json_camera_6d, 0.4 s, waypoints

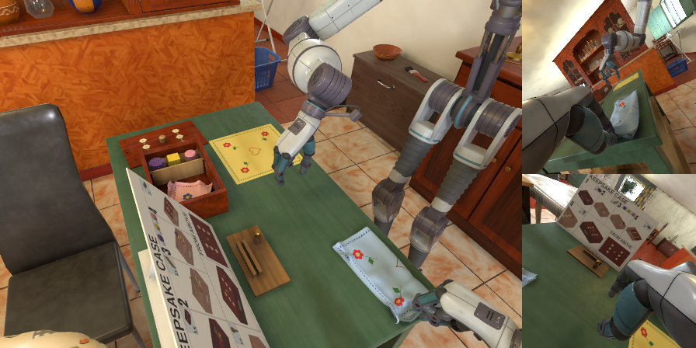R 85 2 895, 0 75 66, -83 38 -42, 33, tips 21 21 153, 22 94 155, 9 54 93. L 333 282 682, -35 42 84, 62 77 -12, 0, tips 22 -46 153, 26 -62 155, 9 -54 83. Base. Camera 695, 0 -74 -67
{"right": {"position": [0.085, 0.002, 0.895], "rotation": [0.564, 0.547, -0.618, -0.825, 0.376, -0.421], "gripper": 0.033, "thumb": [0.021, 0.021, 0.153], "index": [0.022, 0.094, 0.155], "middle": [0.009, 0.054, 0.093]}, "left": {"position": [0.333, 0.282, 0.682], "rotation": [0.698, -0.482, 0.529, 0.625, 0.771, -0.121], "gripper": 0.000, "thumb": [0.022, -0.046, 0.153], "index": [0.026, -0.062, 0.155], "middle": [0.009, -0.054, 0.083]}, "base": [0.000, 0.000, 0.000]}

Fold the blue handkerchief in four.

{"right": {"position": [0.085, 0.002, 0.895], "rotation": [0.565, 0.548, -0.618, -0.825, 0.376, -0.421], "gripper": 0.033, "thumb": [0.021, 0.021, 0.153], "index": [0.021, 0.094, 0.155], "middle": [0.009, 0.054, 0.093]}, "left": {"position": [0.322, 0.246, 0.678], "rotation": [0.707, -0.472, 0.527, 0.675, 0.672, -0.304], "gripper": 0.000, "thumb": [0.022, -0.057, 0.150], "index": [0.027, -0.053, 0.151], "middle": [0.009, -0.055, 0.079]}, "base": [0.000, 0.000, 0.000]}
